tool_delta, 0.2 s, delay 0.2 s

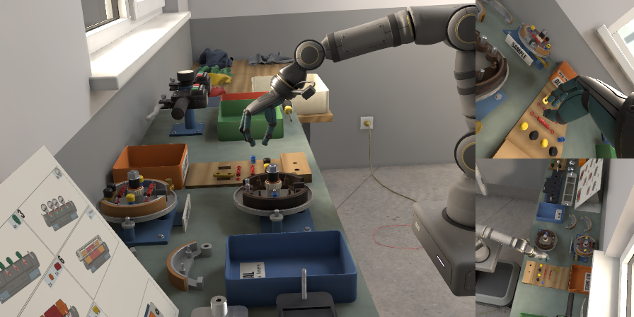R 27 360 1117, -6 100 0, -100 -6 -1, 14, tips 13 26 104, 20 52 105, 6 53 105. Base. Camera 463, -2 34 94, 100 5 0

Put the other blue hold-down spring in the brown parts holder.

R615492470500508518499t500501500i500500500m500499500 B500500500
